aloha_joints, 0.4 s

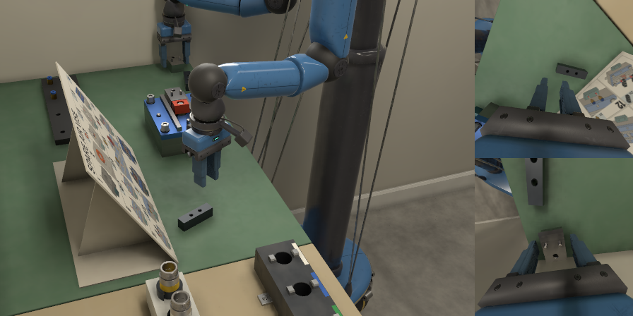R joints 35 -15 106 0 -91 48, 293 -365 888, 0 0 -100, 99 12 0, 63. L joints 20 -9 111 0 -103 -80, 362 320 952, 0 0 -100, 86 50 0, 27. Torso joints 841. Base. Camera 611 1295 1711, -25 -78 -58, -96 28 4
[0.356, -0.150, 1.946, 0.003, -1.795, -1.399, 0.28, 0.610, -0.259, 1.842, -0.002, -1.585, 0.843, 0.67, 0.841, 0.000, 0.000, 0.000]

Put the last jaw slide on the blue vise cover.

[0.356, -0.150, 1.945, 0.003, -1.795, -1.399, 0.28, 0.610, -0.261, 1.842, -0.002, -1.584, 0.842, 0.31, 0.841, 0.000, 0.000, 0.000]
